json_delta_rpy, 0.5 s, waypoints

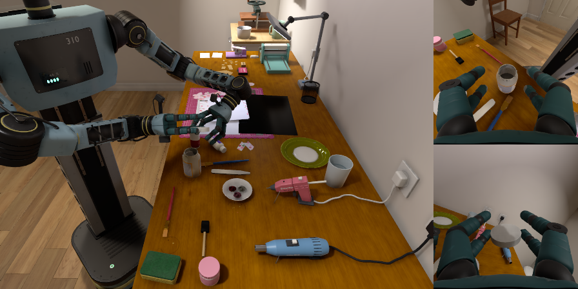R 447 203 292, 81 56 18, 42 -76 49, 47, tips 19 -32 131, 19 31 131, -19 32 131, -19 -32 131. L 357 298 158, -4 -84 -54, -100 4 0, 67, tips 18 42 131, 19 -41 131, -19 -41 131, -19 41 131. Camera 949 -197 711, -57 54 -61, 69 72 -1

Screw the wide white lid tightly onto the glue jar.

{"right": {"position": {"x": 0.2, "y": -0.2, "z": -0.1}, "thumb": {"thumb_x": 0.0, "thumb_y": -0.4, "thumb_z": 0.1}, "index": {"index_x": 0.0, "index_y": 0.4, "index_z": 0.0}, "middle": {"middle_x": 0.0, "middle_y": -39.9, "middle_z": -15.0}, "ring": {"ring_x": 0.0, "ring_y": 40.0, "ring_z": -15.0}}, "left": {"position": {"x": 15.4, "y": -4.0, "z": 113.8}, "rotation": {"roll": 11.2, "pitch": -2.0, "yaw": 15.2}, "grip": 0.62, "thumb": {"thumb_x": 0.0, "thumb_y": 0.9, "thumb_z": 0.0}, "index": {"index_x": 0.0, "index_y": -2.1, "index_z": -0.1}, "middle": {"middle_x": 0.0, "middle_y": -1.8, "middle_z": -0.1}, "ring": {"ring_x": 0.0, "ring_y": 2.1, "ring_z": -0.1}}}
